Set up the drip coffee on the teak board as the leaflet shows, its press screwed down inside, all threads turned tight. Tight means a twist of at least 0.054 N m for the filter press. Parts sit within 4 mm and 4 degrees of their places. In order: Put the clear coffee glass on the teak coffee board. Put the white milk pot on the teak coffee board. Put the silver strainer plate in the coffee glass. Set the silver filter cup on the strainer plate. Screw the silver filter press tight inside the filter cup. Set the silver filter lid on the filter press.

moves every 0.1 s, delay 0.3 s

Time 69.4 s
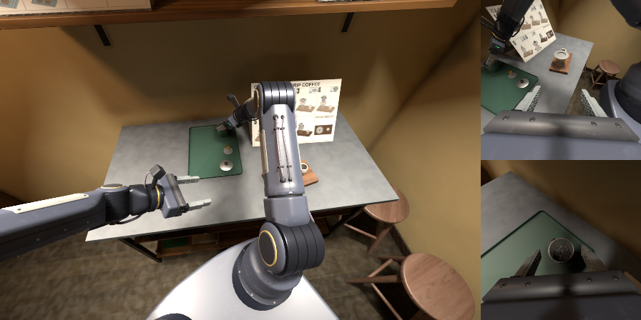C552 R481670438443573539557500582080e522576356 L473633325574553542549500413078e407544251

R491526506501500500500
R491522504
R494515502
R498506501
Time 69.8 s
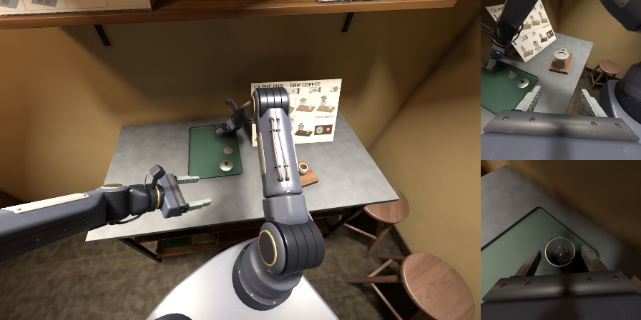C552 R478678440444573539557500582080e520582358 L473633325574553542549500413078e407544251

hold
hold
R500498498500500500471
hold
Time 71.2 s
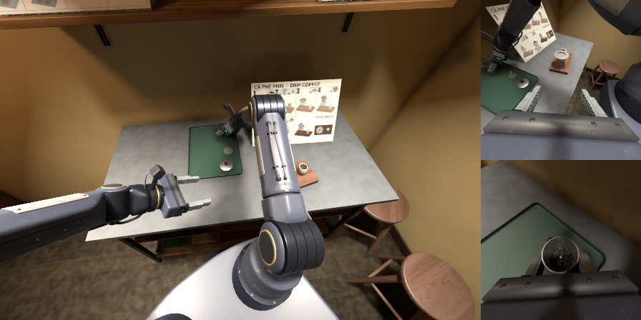C552 R476684441444573539557500582056e519588360 L473633325574553542549500413078e407544251

R510464465500497500500
R512474455500495500500
R514482449500494500500
R514486447500493500500
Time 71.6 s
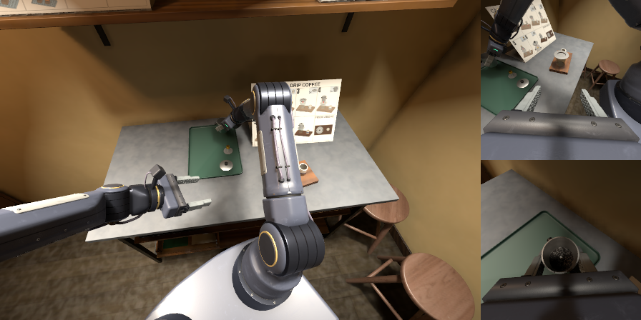C552 R478672437443573539556499583056e520577356 L473633325574553542549500413078e407544251

R515490447499493500500
R519491446499493500500
R523492448500493500500
R527491450500492500500
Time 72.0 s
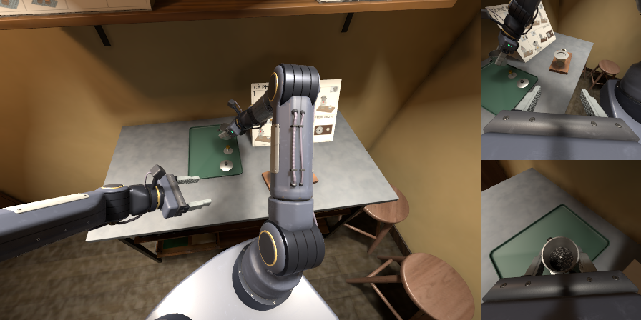C552 R483663415440573534548499588056e529561347 L473633325574553542549500413078e407545251

R532491454500492500500
R537492459499492500500
R541492464499493500500
R545492467500493500500
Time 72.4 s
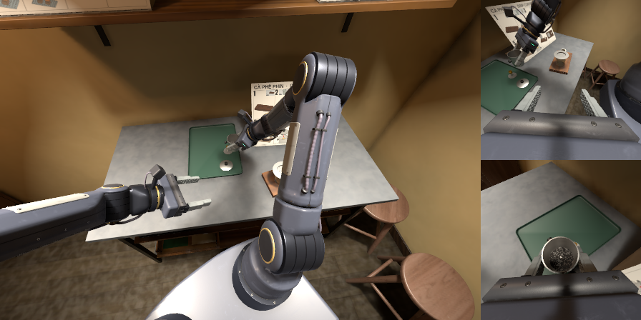C552 R492660397438573529541499591056e539552337 L473633325574553542549500413078e407545252

R547492472500493500500
R549493476500493500500
R551494478499493500500
R551496479499494500500
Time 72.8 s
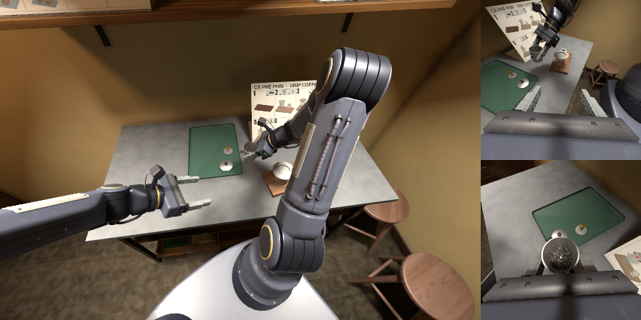C552 R511656380435573522530499595056e547546328 L473633325574553542549500413078e407545252

R547499481500495500500
R540503483500496500500
R529508488
R518510492
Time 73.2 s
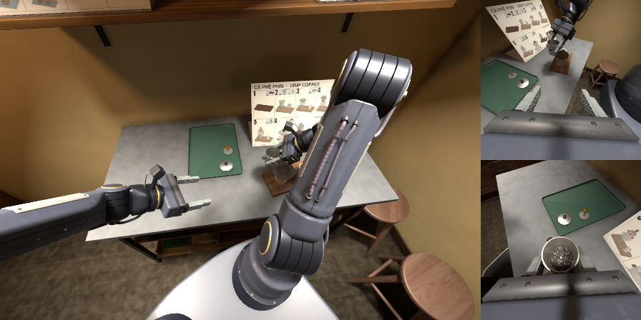C552 R531654371433573515522500598056e552545324 L473633325574553542549500413078e406545252

R508507496
hold
hold
hold
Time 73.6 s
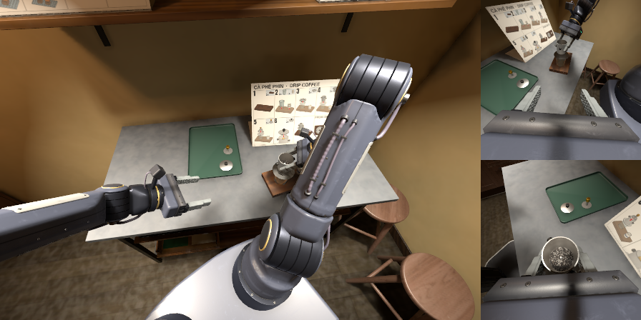C552 R542658367433573513519500598056e555548326 L472633325574553542549500413078e406545252

hold
R500502498
R500505498
R500507498
R500507499
R500506499
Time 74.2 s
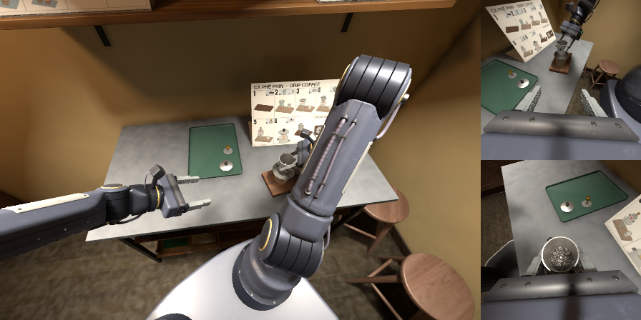C552 R542658367433573513519500598056e556549327 L473633325574553542549500413078e406545252

R500505499
R500503499
R500502499
hold
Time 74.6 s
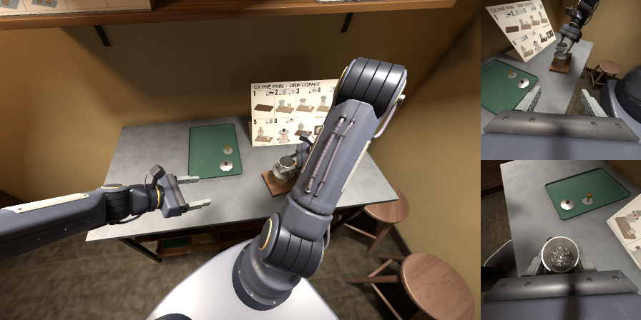C552 R542661367433573513519500598056e557551329 L473633325574553542549500413078e406545252

hold
R499500498500500500517
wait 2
R500499499
hold
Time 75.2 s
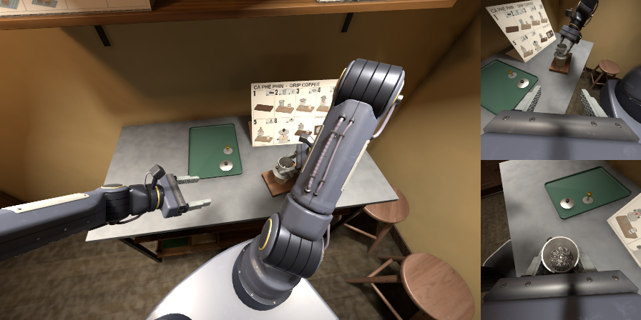C552 R542663367433573513519499598056e557552330 L473633325574553542549500413078e406545252

hold
hold
hold
R500500499
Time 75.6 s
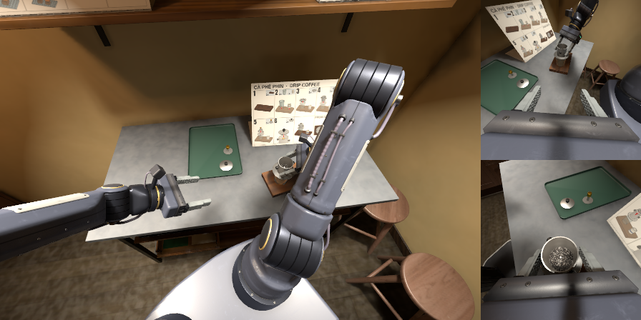C552 R542663367433573513519500598073e557552330 L473633325574553542549500413078e406545252

hold
R500498498
R504490497
R506480498
R497473502501498499500
R484474505502495497500
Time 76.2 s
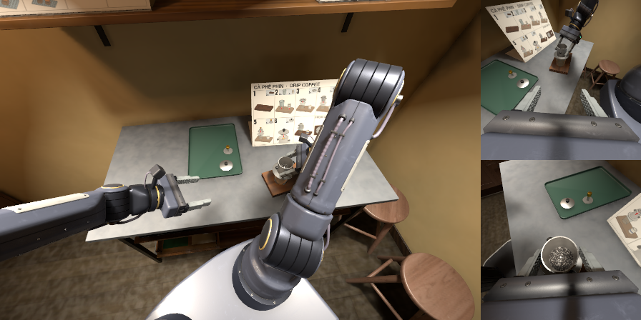C552 R542663367433573513519500598073e557552330 L473633325574553542549500413078e406545252

R472485508503491494500
R465497509504487491495 L500500500
R463504509504485490500 L505503504500500499500
R465506509504484490491 L510507508501501498500
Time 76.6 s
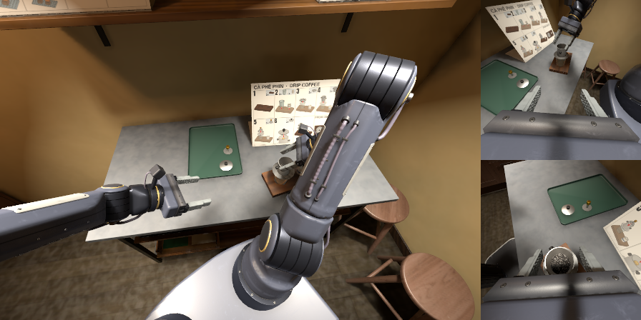C552 R540653368435575511514497599073e554546324 L473633325574553542549500413078e406545252

R469507510505484490500 L516512514502502496500
R471507510505485490488 L520515519503503495500
R472506512504485490500 L524518523503504493500
R473506513504485490496 L527519524503505492500
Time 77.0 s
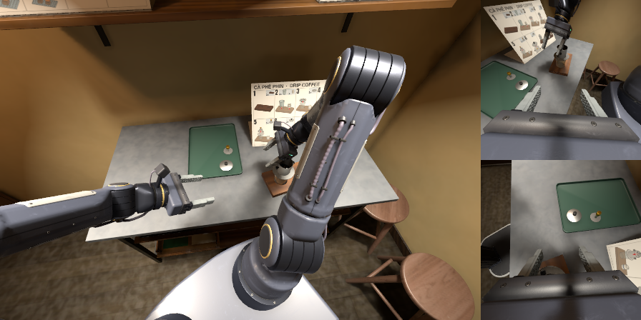C552 R525655373444583502491492599065e549544324 L476635328576551541548500412078e406547255

R474506515505485490500 L528520525503505491500
R476506516505485491495 L529518525504504491500
R477506517505484491500 L531517524504504491500
R478506518504485490496 L532516523504505491500
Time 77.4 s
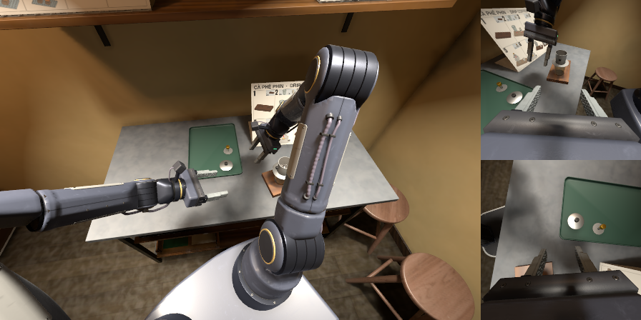C552 R513658378458590496468489594056e542545328 L486643338583541538542498409078e403560271

R479506520504485490500 L533515521504505491500
R479506522505485490496 L534514521504504491500
R479506524505485490500 L537512520504504492500
R480506526505485490496 L538510518504505492500
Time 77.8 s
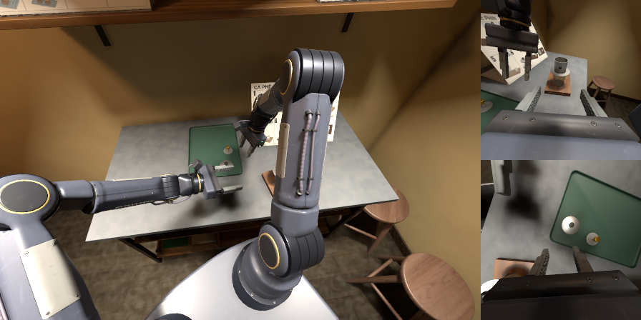C552 R504661386472596494446489584047e532549334 L500651348590528533535498406078e406578287

R480508528505484490500 L539509516504504492500
R480510528505485490500 L538507515504503493500
R479512527504486491500 L534504512503503494500
R482514524504489493500 L528502508
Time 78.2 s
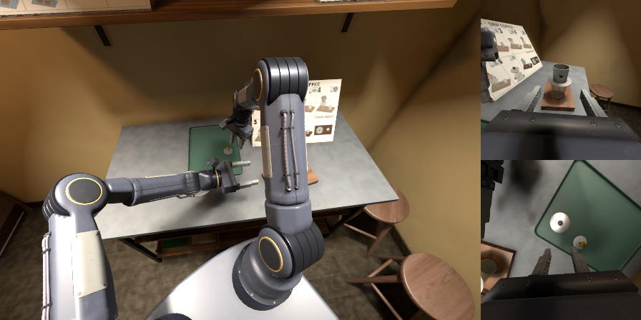C552 R496664396485599495430493571039e520555341 L513656356594517529529499404078e415594298

R487515517503493496500 L522501505501501498500
R492514509 L516500503
R496509503 L508500501
L503499500
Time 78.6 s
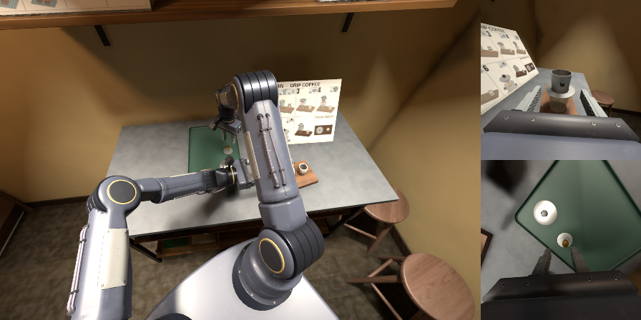C552 R488670409500600500416500554039e508565347 L529658361597508525525500403078e427605303

R500499499
R500499499
hold
hold
hold
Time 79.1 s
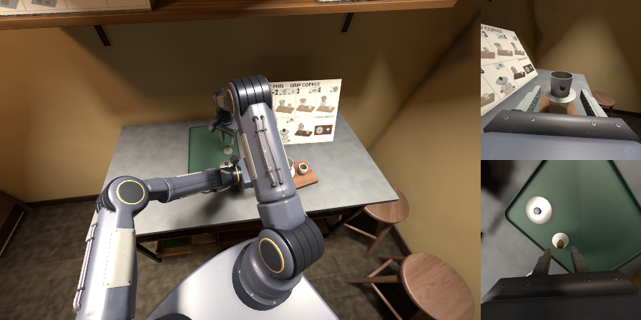C552 R486674411500600500415500553039e506569349 L532659362597507525525500403078e431607304

R500505498500501500500 L510500501
R500512497499501500500 L520501504
R501517498 L529501506
R500518498 L531501507500499500500
R500514498 L525501505
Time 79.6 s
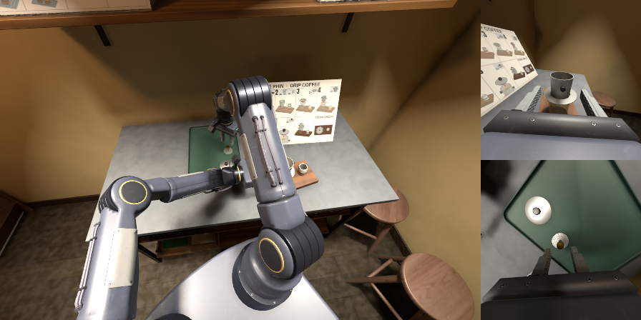C552 R486675411500600500416500554039e506570349 L535659363597507524525500403078e432608304

R500509498 L516500502
R500504499 L508499501500500500500
hold
hold
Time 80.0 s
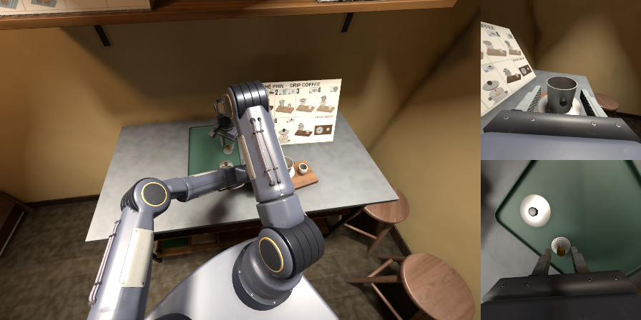C552 R486682410500600499416500554039e505574351 L546660366597507525525500403078e442611305

R500499499500500500472 L500499498500500500470
L500498498
R500498498
hold
L499499499
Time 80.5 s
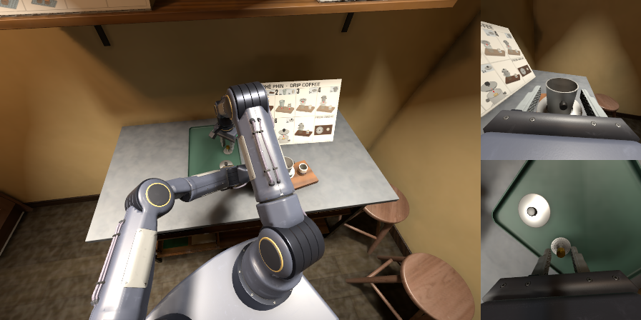C552 R486683410500600499416500554039e505575352 L547660366597507525525500403078e445612305

hold
hold
R499499499
L500499499500500500493
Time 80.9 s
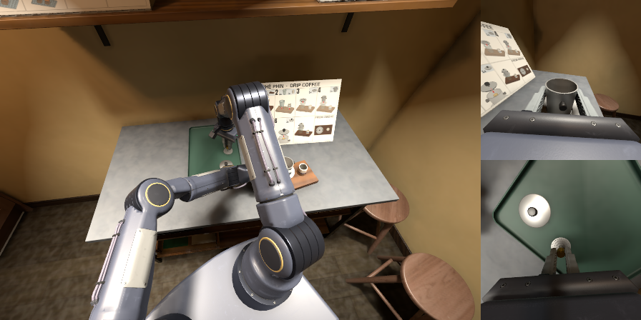C552 R486683410500600499416500554016e505575352 L548660366597507525525499403057e445612305

L500499499500500500504
L500499498
hold
hold
hold
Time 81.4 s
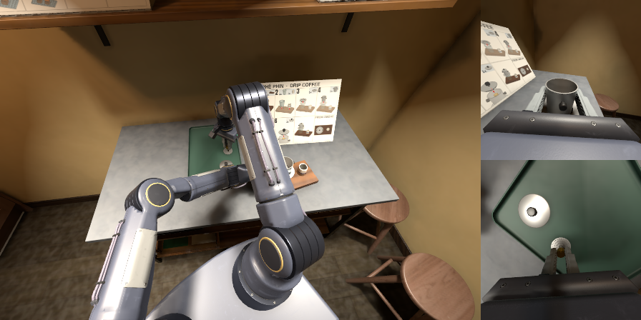C552 R486683410500600499416500554015e505575352 L547660366597507525525499403055e445612305

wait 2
R501488499
R504476498
R515466496501495500500
R527464494501490500500
R534466492500485500500
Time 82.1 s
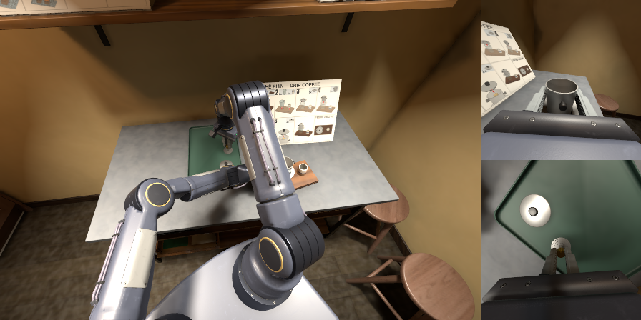C552 R486680410500600499416500554015e505574351 L547660366597507525525499403055e445612305

R535471491499482499500
R535475491500480499500
R533477492500480500500
R533479491500480500500
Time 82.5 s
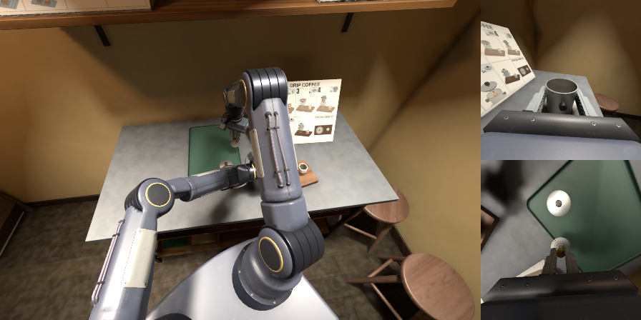C552 R497666408500600500408500539015e513563346 L547660366597507525525499403055e445612305

R532480489500480500500
R530481486500480500500
R529482485500481499500
R527483482500481499500
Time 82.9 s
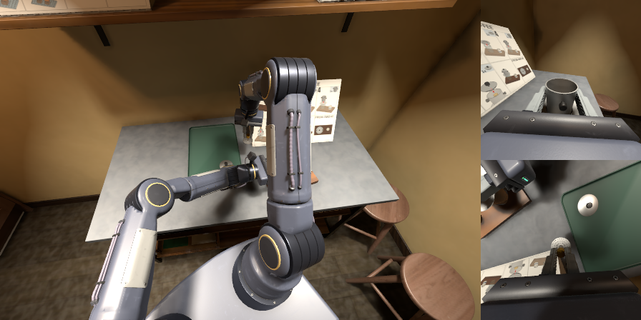C552 R512657404500600500401500511015e524555341 L547660366597507525525499403055e445612305

R527483480500480500500
R525484477499480500500
R524485474499480500500
R522487471500481500500
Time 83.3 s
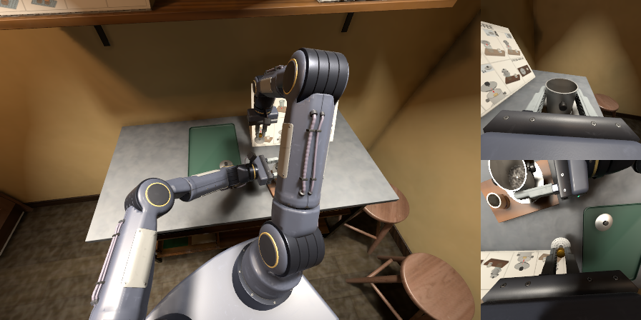C552 R524650398500600500402500482015e533549334 L547660366597507525525499403055e445612305

R522488468500481500500
R520489464500480500500
R519491462500480499500
R520494462500482499500
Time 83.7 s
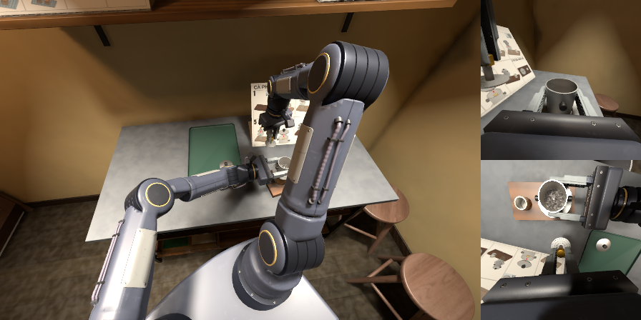C552 R534645387500600500411500455015e541542324 L547660366597507525525499403055e444612305

R519499464499485500500
R514505473499491500500
R508509483
R504507491
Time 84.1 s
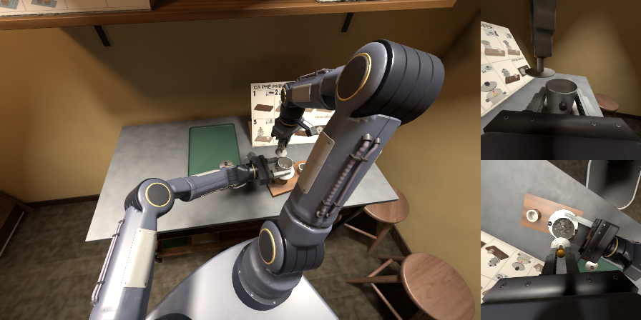C552 R542642372500600500427501432015e547537310 L547660366597507525525499403055e444612306

R501503496
hold
hold
hold
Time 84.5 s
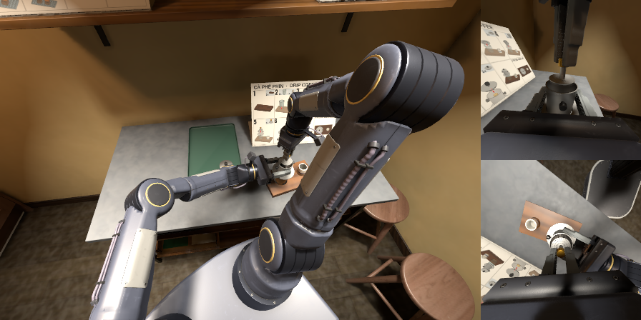C552 R545645366500600500430500428015e549536306 L547660367597507525525499403055e444612306

R500500499
R500502498
R500504498
R500505498
R500505499
R500505499
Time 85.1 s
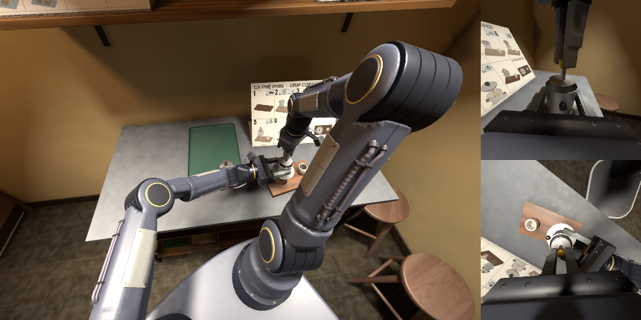C552 R545646366500600500430500428015e549536306 L547660367597507525525499403055e444612306

R500504499
R499504499
R499505499
R500505498
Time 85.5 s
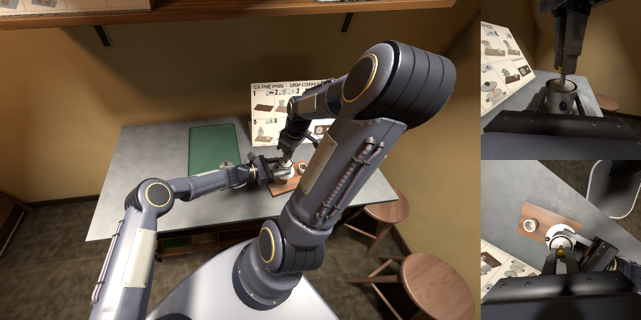C552 R545648366500600499430500428015e548536308 L547660366597507525525499403055e444612306

R500505498
R500505499
R500505499
R500505498
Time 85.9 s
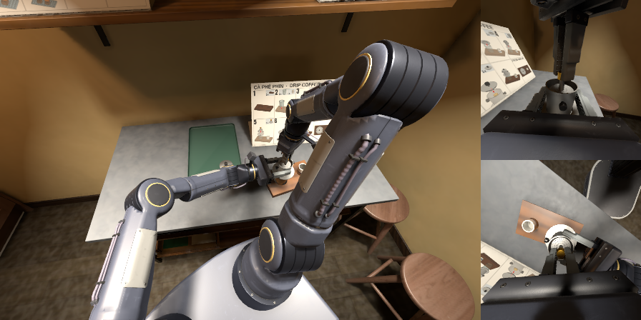C552 R545651366500600499430500428015e548537310 L547660366597507525525499403055e444612306

R500505498
R499504499
R499504499
R500505499
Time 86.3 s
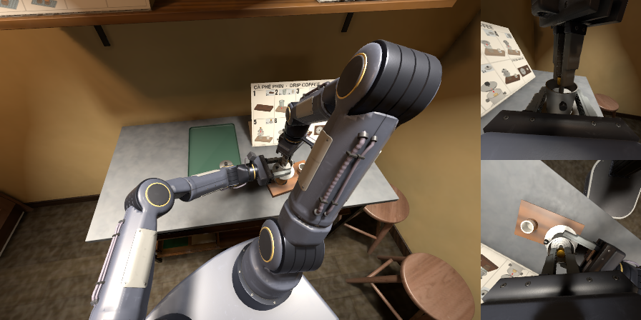C552 R545653366500600500430500428015e548538311 L547660366597507525525499403055e444612306

R500504499
R500503499
R500502498
R500501498
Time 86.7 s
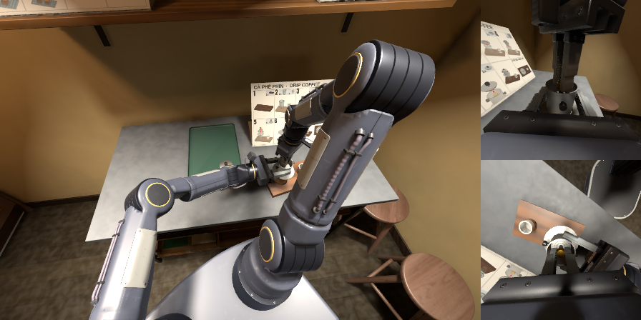C552 R545655366500600500430500428015e548538313 L547660366597507525525499403055e444612306

R500501499
hold
R500499499
hold
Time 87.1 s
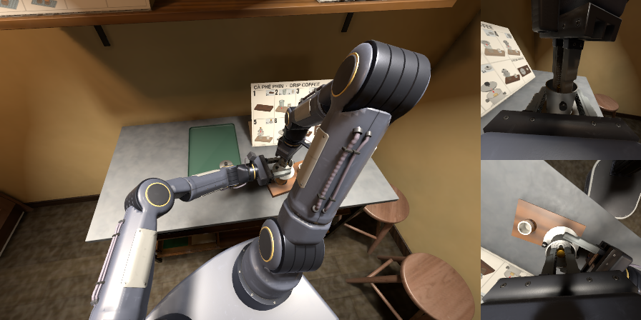C552 R545657366500600500430500428015e547539314 L547660366597507525525499403055e444612306

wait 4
R499499499501512500500
R499499499501526500500
R499499499500540500500
R500499499500549500500
R500499499501555500500
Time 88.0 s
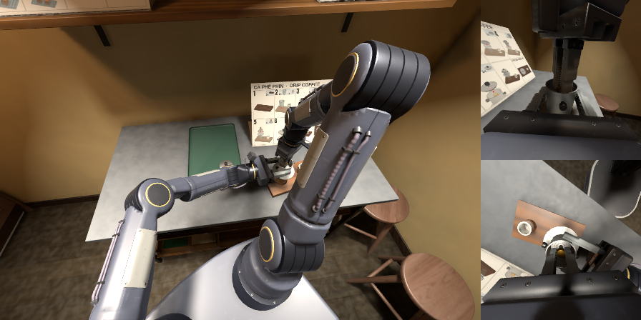C552 R545657366500600500426500433015e547539314 L547660366597507525525499403055e444612306

R500499498501555500500
R500499498500554500500
R500499499500555500500
R500499499500556499500
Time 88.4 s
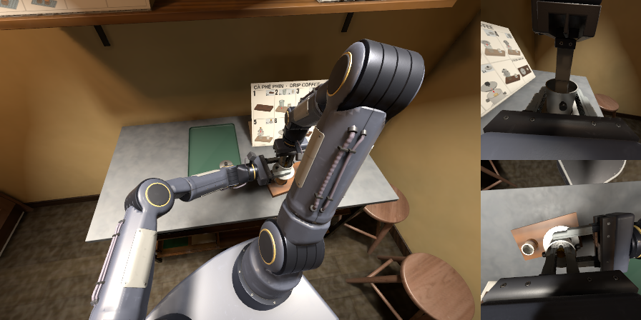C552 R545657366500600500401500484015e545538315 L547660367597507525525499403055e444612306

R500499499500555499500
R500499498501554499500
R500499498501555500500
R500499498500554500500
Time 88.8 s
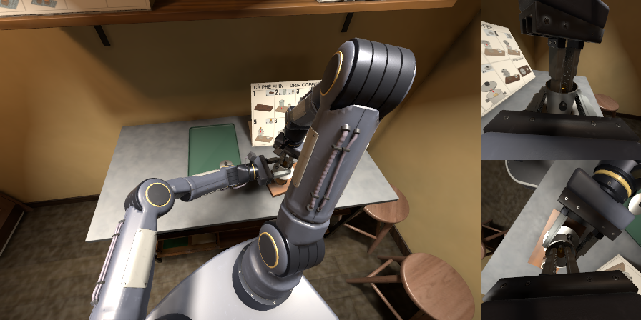C552 R545657366501600499427501568015e543538315 L547660366597507525525499403055e444612306

R500499499500555500500
R500499499500556499500
R500499498500556499500
R500499498500555499500
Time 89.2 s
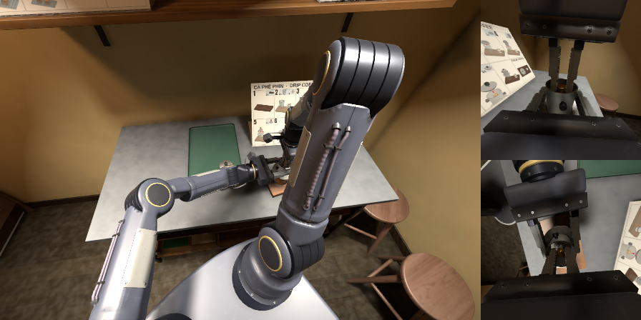C552 R545657366500600500487500599015e539538316 L547660366597507525525499403055e445612306

R500499498500553500500
R500499498500544500500
R500499498500535500510
R500499498500520499508
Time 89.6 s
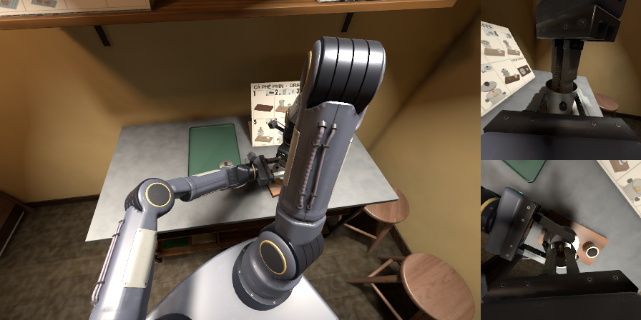C552 R545657366500600499563500578015e534538317 L547660366597507525525499403055e445612306

hold
hold
R500499498500500500500
hold
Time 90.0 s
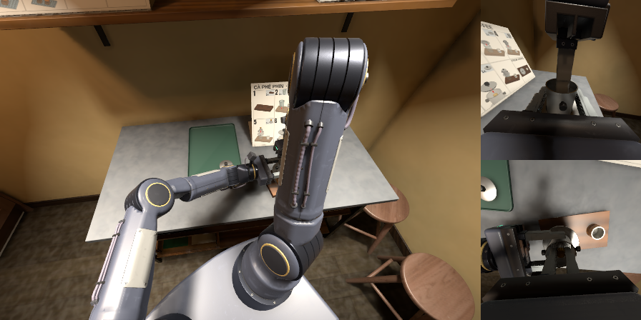C552 R545657366500600499596500528015e530538318 L547660366597507525525499403055e445612306

hold
hold
R500499499500487500500
R500499499500473500500
R499498499500460501500
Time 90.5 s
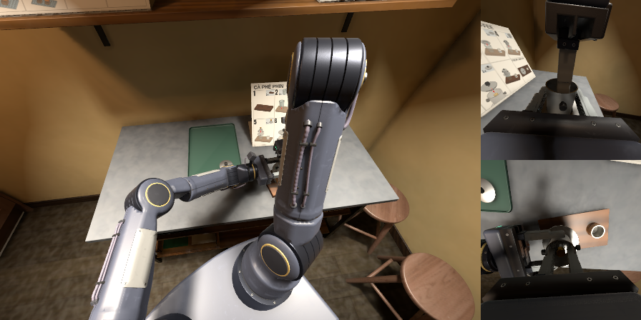C552 R545657365500600499596500527023e530538318 L547660367597507525525499403055e444612306

R499498499500450501500
R500499499501445501500
R500499499501443501500
R500499498500445500500
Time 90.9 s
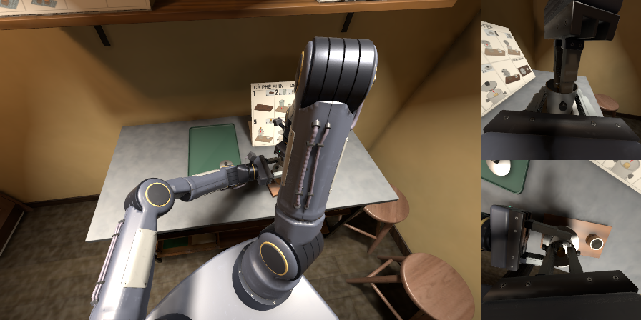C552 R545657366500600499576501565023e533538318 L547660366597507525525499403055e444612306

R500499498500444500500
R500499498500444501500
R500499499500444501500
R499499499500444500500
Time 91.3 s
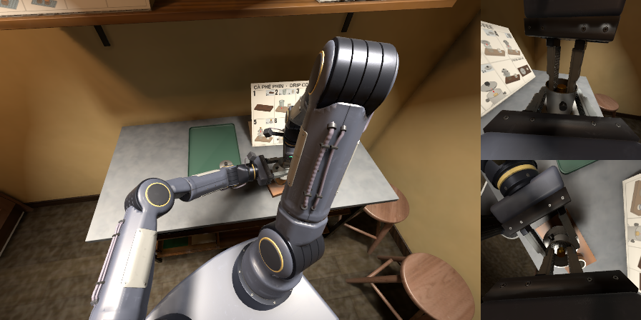C552 R545657366500600499515501599023e538538316 L547660366597507525525499403055e444612306

R499499499500444500500
R500499498500444501500
R500499499500444501500
R500499499500445500500
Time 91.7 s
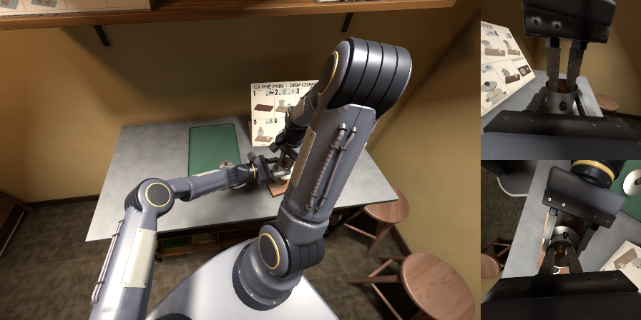C552 R545657366500600499430501571023e542538316 L547660366597507525525499403055e444612306

R500499499500443500500
R500499498500445501500
R500499498500444501500
R500499498500444500500
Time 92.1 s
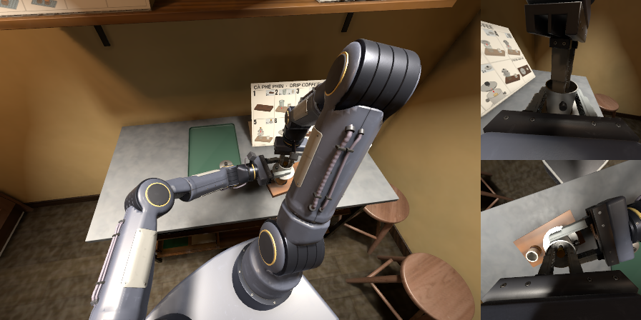C552 R545657366500600499400500498023e545539315 L547660366597507525525499403055e444612306

R499499499500444500500
R499499499500444501500
R500499499500444501500
R500499499500444501500
